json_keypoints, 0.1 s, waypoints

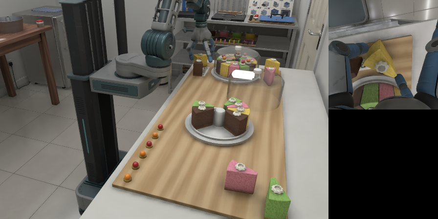R 326 337 77, 5 4 -100, 82 57 7, 88, tips 0 -53 157, 124 0 138, 0 53 158, -125 0 138. Base. Camera 619 -1132 574, -28 82 -49, 95 33 0
{"arm": {"points": [319.6, 332.7, 197.2, 282.0, 306.5, 73.9, 370.2, 367.8, 81.0], "thumb": [0.0, -53.3, 157.5], "index": [124.3, 0.0, 137.9], "middle": [0.0, 53.4, 157.8], "ring": [-124.6, 0.0, 137.6]}, "base": [0.0, 0.0, 0.000]}

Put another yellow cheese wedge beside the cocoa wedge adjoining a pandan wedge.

{"arm": {"points": [319.1, 332.7, 197.7, 283.9, 308.2, 74.6, 367.4, 366.3, 81.3], "thumb": [0.0, -48.3, 157.5], "index": [124.2, 0.0, 137.9], "middle": [0.0, 48.4, 157.8], "ring": [-124.5, 0.0, 137.6]}, "base": [0.8, 0.0, -0.001]}
